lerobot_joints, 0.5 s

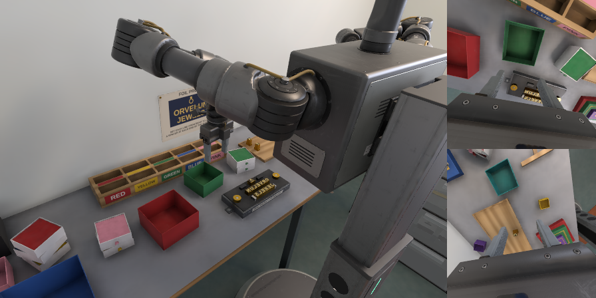R joints 111 69 -119 122 -78 2 -124, 396 -448 192, 0 0 -100, -100 8 0, 60. L joints 101 26 -114 135 -69 -6 -152, 371 187 167, 0 0 -100, 20 -98 0, 70. Torso joints 794. Base. Camera -267 629 703, 67 -49 -55, -57 -82 4
{"right_j1.pos": 111.4, "right_j2.pos": 68.9, "right_j3.pos": -119.0, "right_j4.pos": 121.9, "right_j5.pos": -78.4, "right_j6.pos": 1.6, "right_j7.pos": -124.1, "right_grip.pos": 55, "left_j1.pos": 101.4, "left_j2.pos": 26.0, "left_j3.pos": -113.6, "left_j4.pos": 135.4, "left_j5.pos": -69.4, "left_j6.pos": -5.6, "left_j7.pos": -152.2, "left_grip.pos": 63, "t1.pos": 793.5, "forward.pos": 0.0, "left.pos": 0.0, "turn_left.pos": 0.0}

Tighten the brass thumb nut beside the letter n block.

{"right_j1.pos": 111.3, "right_j2.pos": 68.9, "right_j3.pos": -119.0, "right_j4.pos": 121.9, "right_j5.pos": -78.4, "right_j6.pos": 1.6, "right_j7.pos": -124.1, "right_grip.pos": 55, "left_j1.pos": 102.4, "left_j2.pos": 26.6, "left_j3.pos": -113.0, "left_j4.pos": 133.9, "left_j5.pos": -69.6, "left_j6.pos": -3.6, "left_j7.pos": -154.1, "left_grip.pos": 63, "t1.pos": 793.6, "forward.pos": 0.1, "left.pos": 0.0, "turn_left.pos": 0.0}
